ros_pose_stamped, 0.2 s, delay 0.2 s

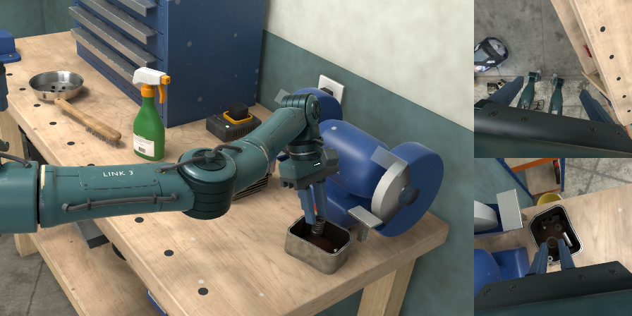R 421 -686 77, -22 -29 -93, -73 68 -4, 21. L 417 -8 227, 0 0 -100, 0 -100 0, 110. Camera -474 -622 725, 85 9 -52, 15 -99 7
right_pose: {position: {x: 0.4209, y: -0.6855, z: 0.0769}, orientation: {x: 0.388, y: -0.903, z: 0.090, w: 0.161}}
right_gripper: {position: 0.0211}
left_pose: {position: {x: 0.4168, y: -0.0081, z: 0.2273}, orientation: {x: 1.000, y: 0.000, z: 0.000, w: 0.000}}
left_gripper: {position: 0.1100}

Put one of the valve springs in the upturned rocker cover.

right_pose: {position: {x: 0.4188, y: -0.6881, z: 0.0474}, orientation: {x: 0.388, y: -0.903, z: 0.091, w: 0.160}}
right_gripper: {position: 0.0168}
